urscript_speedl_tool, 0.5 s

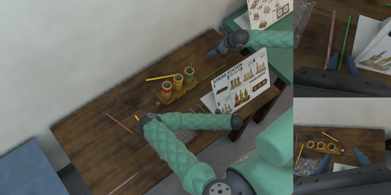R 371 1532 1158, -45 84 31, 57 1 82, 72. L 407 1860 866, -32 85 41, 79 0 61, 26. Base. Camera 1876, 0 87 48, 100 0 0

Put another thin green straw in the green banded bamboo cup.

speedl(in_tool([0.000, 0.000, 0.000, 0.00, 0.00, 0.00]), a=5) # right
rq_move(88) # right
speedl(in_tool([-0.001, 0.000, 0.000, 0.00, 0.00, 0.00]), a=5) # left
rq_move(254) # left
set_base([0.000, 0.000, 0.000])
